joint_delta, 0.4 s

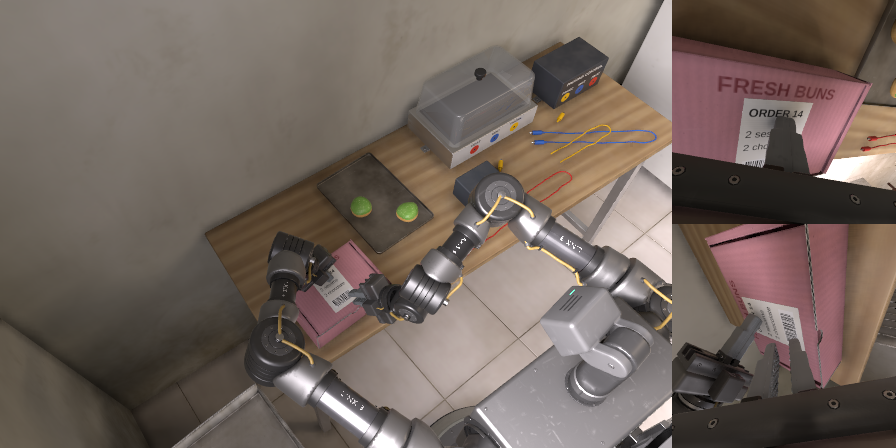R joints 106 -14 -103 100 -71 -35 106, 523 147 122, 67 29 -68, -71 -3 -71, 13. L joints 104 26 -112 76 -57 31 -30, 626 164 90, -1 -41 -91, 5 -91 41, 0. Torso joints 653. Base. Camera 28 462 1362, 47 -27 -84, -56 -82 -6

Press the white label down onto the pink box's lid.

R560585510620522555503513 L523531506580504480545500 B500500500
